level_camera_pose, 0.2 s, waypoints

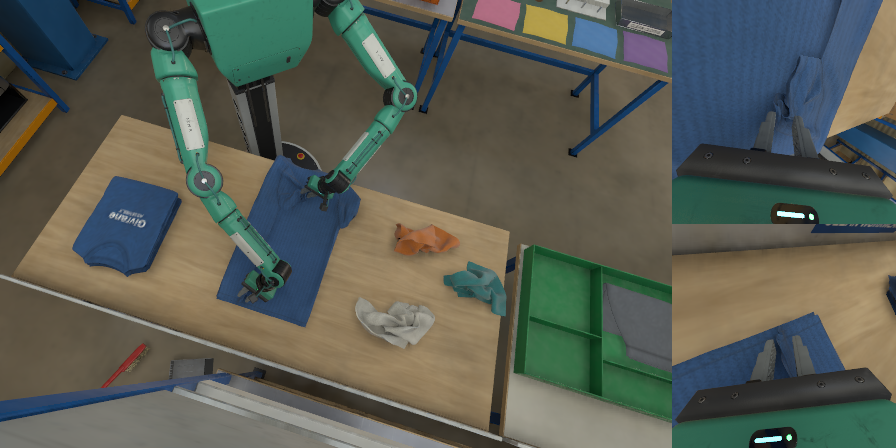R -236 1277 222, -63 74 -23, -73 -48 48, 24. L -25 1272 646, -56 81 16, -78 -58 22, 24. Base. Camera 2123, 7 93 37, 100 -8 0
R441819305437574477427452548024 L494818411444581516422442522024 B500500500

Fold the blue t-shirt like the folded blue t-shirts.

R444814308440576476424455547024 L496812411448584515419446523024
